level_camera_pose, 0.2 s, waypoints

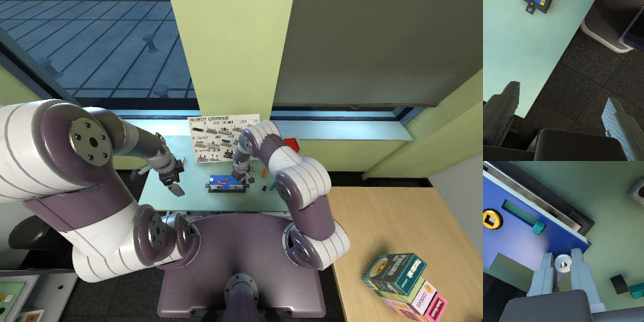R -1 819 397, 0 100 0, 71 0 71, 19. L -244 567 265, 0 100 0, 33 0 -94, 94. Base. Head 0 58. Camera 916, 0 85 53, 100 0 0
R500705349500600500571500571019 L439642316500600500533500406094 B500500500 E500500

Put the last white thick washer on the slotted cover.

R500706349500600500571500571000
